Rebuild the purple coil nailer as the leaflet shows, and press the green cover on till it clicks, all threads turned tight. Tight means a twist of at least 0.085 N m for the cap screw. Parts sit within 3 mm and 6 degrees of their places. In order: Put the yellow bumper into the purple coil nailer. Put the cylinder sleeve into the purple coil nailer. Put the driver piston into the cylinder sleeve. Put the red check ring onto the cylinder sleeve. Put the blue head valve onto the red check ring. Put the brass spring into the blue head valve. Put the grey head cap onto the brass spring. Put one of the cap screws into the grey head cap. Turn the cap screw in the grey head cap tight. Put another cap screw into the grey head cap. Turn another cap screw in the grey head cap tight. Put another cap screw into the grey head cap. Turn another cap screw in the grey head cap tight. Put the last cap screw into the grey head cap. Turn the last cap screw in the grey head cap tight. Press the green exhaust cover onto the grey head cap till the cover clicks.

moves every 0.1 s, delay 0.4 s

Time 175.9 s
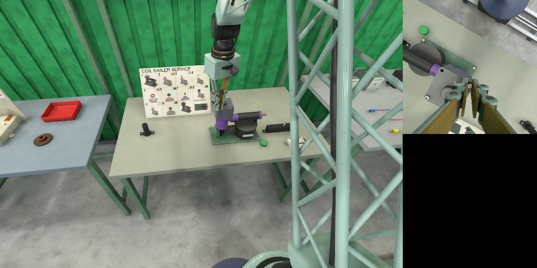C548 R520635424500600499408499460007e534466344

R500500502501540500500
R500500502501540500500
R501500502500539500500
R501500502501539500500
R501500501501540499500
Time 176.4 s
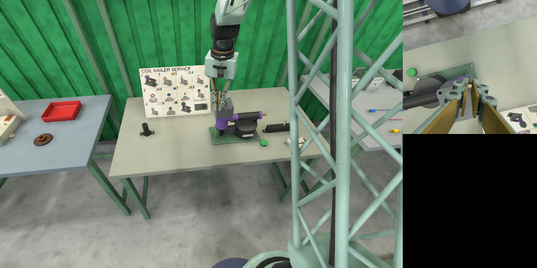C547 R520635424500600499409500541007e534466344

R501500501501540499500
R501500501500536500500
R501500501500527500500
R501500501500520500500
R501500501500518499500
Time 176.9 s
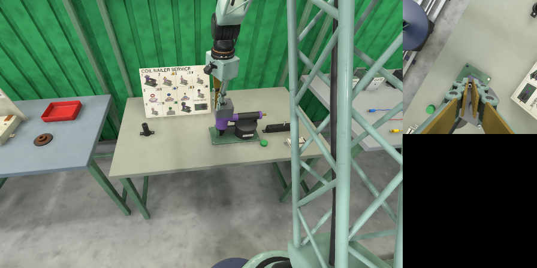C547 R520635424500600500455500589007e534466343

R501500501500518500500
R501500501501518500500
R501500501501519500500
R501500501500519499500
R500500501500515499500
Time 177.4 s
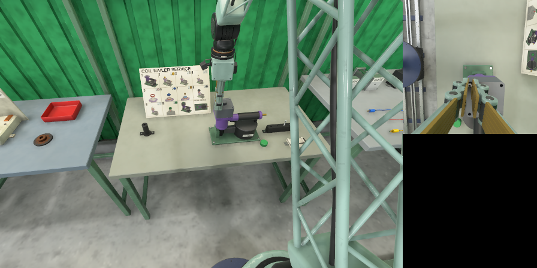C548 R520635424500600499507501600008e534466344

hold
hold
hold
R500500501500500500516
hold
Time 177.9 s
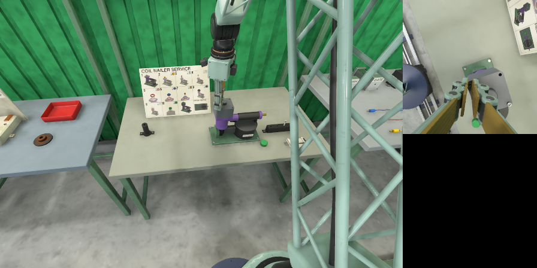C548 R520635424501600499536501593008e533466343

hold
hold
hold
hold
hold
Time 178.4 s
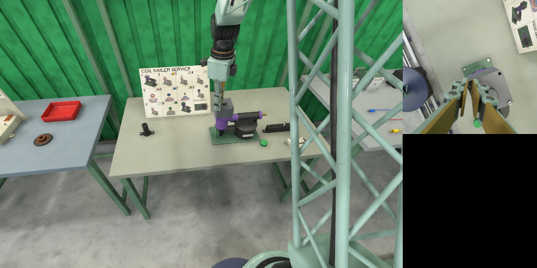C548 R520635424500600500537500593020e534466343

hold
R501489500
R504479501500499500500
R520478504500494500500
R538489508499489500500
R548498510499487501500
R550502511500486500500
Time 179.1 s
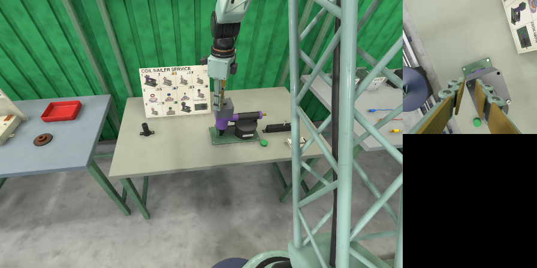C548 R520632424500600500537500593025e534465342

R551505511500485499500
R551508511500485499500
R552508510500485499500
R551507511501486499500
R550508511501486498500
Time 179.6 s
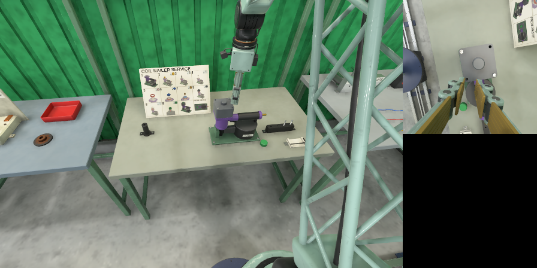C548 R542628429499600500516501599025e545464342

R550509510501485498500
R550511511501485498500
R550513510501486498500
R548518511500487498500
R547520510500487498500
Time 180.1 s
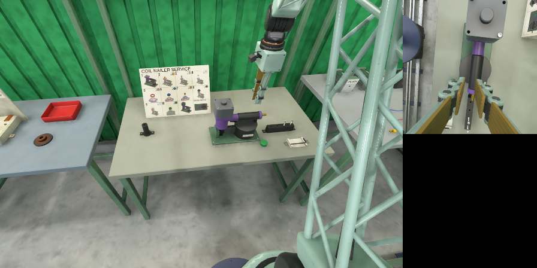C548 R573633435499600499485501599025e563469348

R547524510501487499500
R545527509501487499500
R542531509501488498500
R539533509502489498500
R536534508502490498500
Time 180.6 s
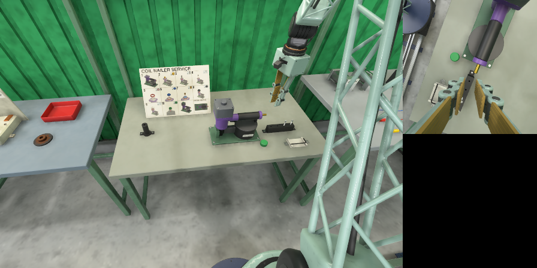C548 R596641440499600498462501593025e575476355

R532533507501491498500
R520529505501494498500
R509521502501497498500
R502510500
R500504501501500499500
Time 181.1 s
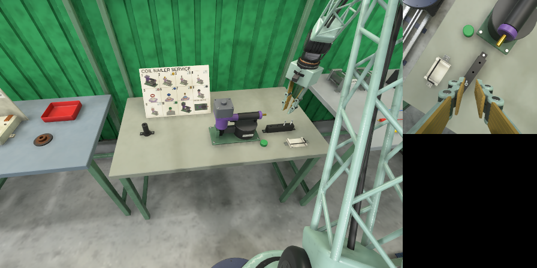C548 R620659445499600498442500581025e592493366

hold
hold
R499511500500501499500
R499521500500502499500
R500524501501502500500
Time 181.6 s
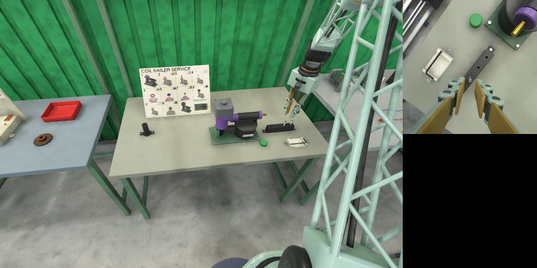C547 R622665446500600499440500580025e594496368

R500518501501502500500
R500514500
R499513500
R500506499
R500502500
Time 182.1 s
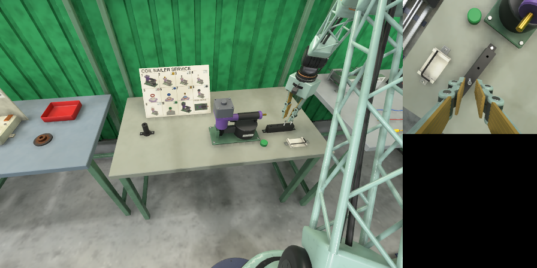C547 R622673446500600500442500582025e595501372

hold
R500500500500500500475
hold
hold
hold
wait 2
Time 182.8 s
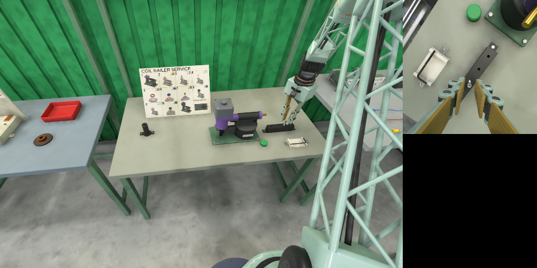C548 R622677446500600500442500582025e595503373

hold
hold
R500489500
R500476500
R500466500
R499464500500499500500
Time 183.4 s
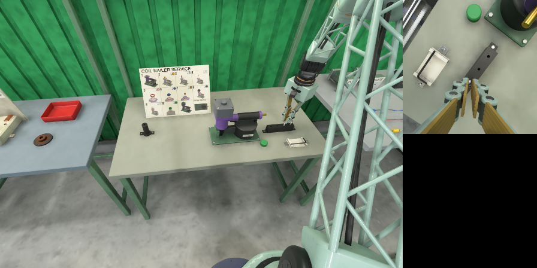C548 R622677446500600500442500582007e595503373

R494465500499494500500
R488464499499488500500
R480462500499481500500
R475459499499475500500
R471457499499471500500
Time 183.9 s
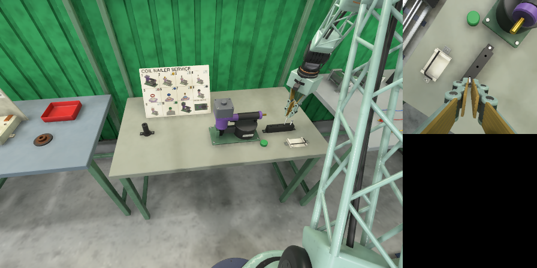C548 R622662446501600501441500581007e592493366

R470457499499469501500
R470456499498469501500
R469456499498468501500
R468459500498467501500
R467463500499466501500
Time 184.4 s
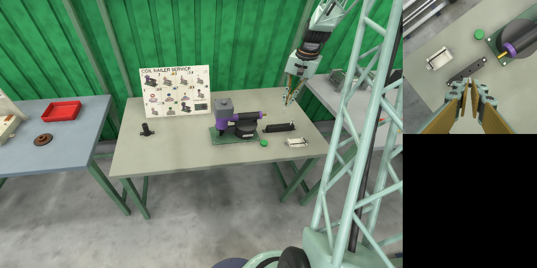C548 R609640445502600501412501548007e581479356

R466472500499465501500
R465480499499465501500
R466489499499466501500
R466494498499466501500
R466498499499465501500
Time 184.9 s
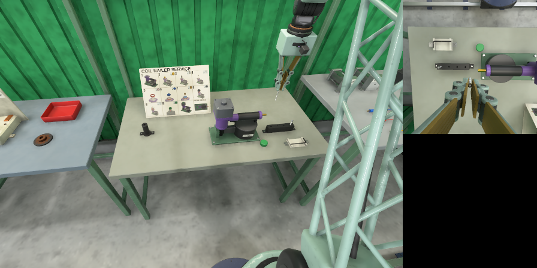C548 R594620445501600501400501494007e572470348

R466500499499465501500
R465500499500465501500
R466500499500465501500
R466500499500465501500
R466500499499465501500
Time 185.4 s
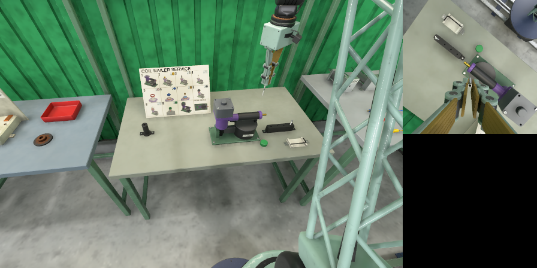C548 R575613444501600500425501433007e562466345

R466500499499465501500
R466500499499465501500
R466500499500465501500
R465500498500465501500
R465500498500465501500
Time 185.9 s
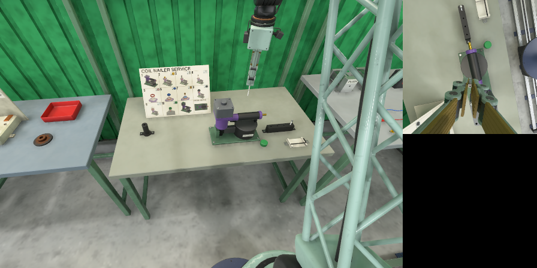C548 R554613443502600500490500400007e550465344

R466500499499465501500
R466500499499465501500
R467501499499466502500
R469502499500469501500
R473504499500473501500
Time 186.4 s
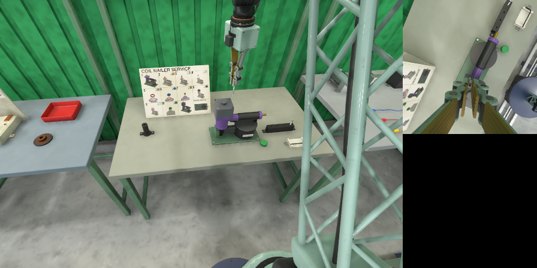C548 R535614443502600500554499416007e541465344

R482508499500481501500
R491511500500490501500
R497508500500496502500
hold
hold
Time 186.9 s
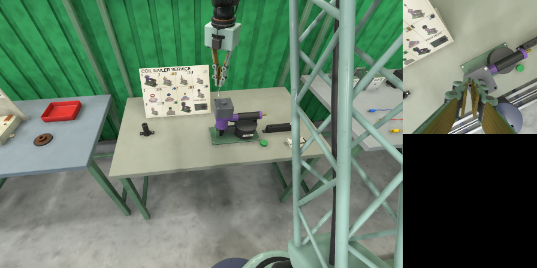C548 R519615442502600500591498460007e533467345

hold
R500501500
R500503500499500499500
R500504501498500499500
R500505501
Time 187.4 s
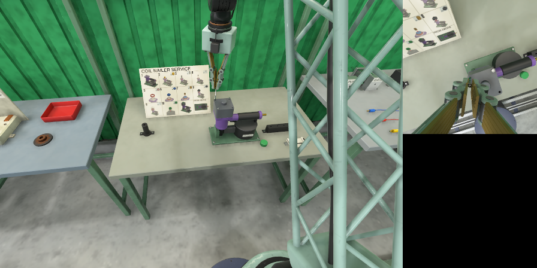C548 R517617442500600500594500465007e534467345

R501505500
R501505499
R500506500
R500506500
R500506500
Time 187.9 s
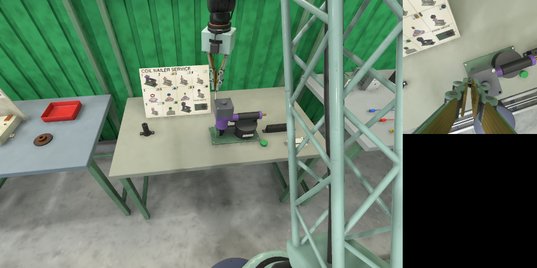C548 R517619442501600498594498465007e533469347

R500505500
R500506500
R500506500
R500506500
R500505500
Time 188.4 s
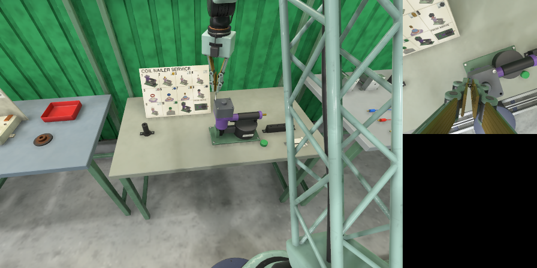C548 R518622442501600498594498465007e533470349

R500505500
R500505500
R500505500
R500505500
R500505500
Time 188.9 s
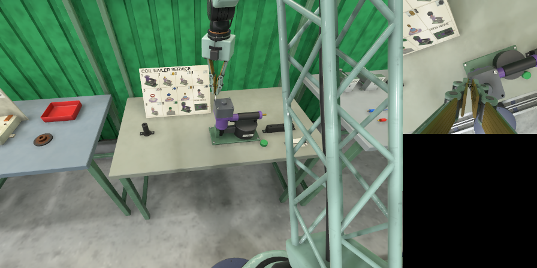C548 R518626442501600498594498465007e533471350

R500505500
R500506500
R500506500
R500506500
R500505500
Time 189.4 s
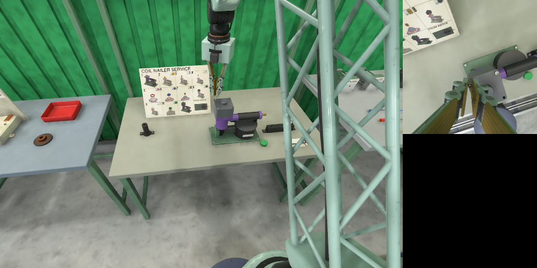C548 R518628442501600498594498465007e532472351

R500505500
R501506500
R501506500
R500506500
R500505499
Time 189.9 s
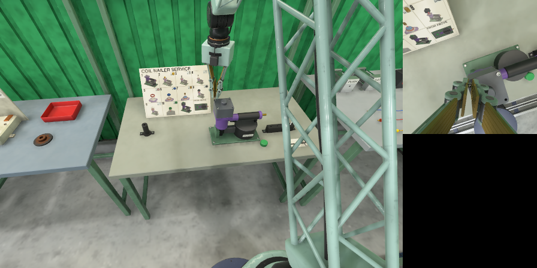C548 R518632442501600498594498465007e532473353

R500501500500500500500
hold
hold
hold
hold
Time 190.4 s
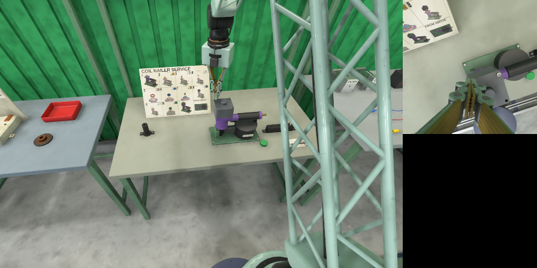C548 R518633442501600497594498465000e532475354

hold
hold
R499500501
R500499502502500500500
R500501502
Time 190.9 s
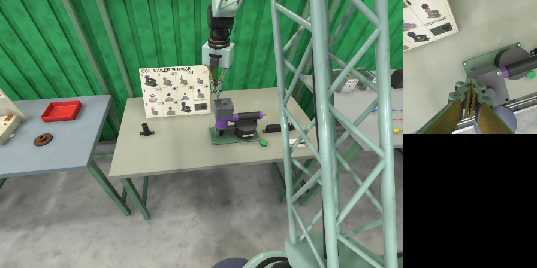C548 R518633442500600496594498465000e532475354

R500502501
R499504501
R500500500
hold
hold
hold
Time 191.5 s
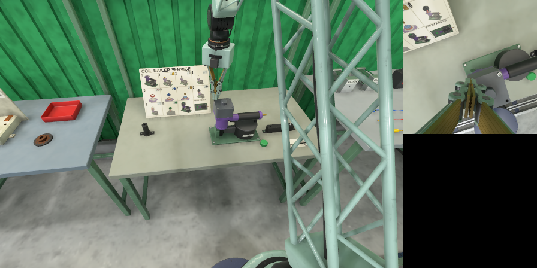C548 R518633442501600497594499465000e532474354

hold
hold
R500501500
R500503500
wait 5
R501503500
R500503499
R499503499
R499503500
R499503501
hold
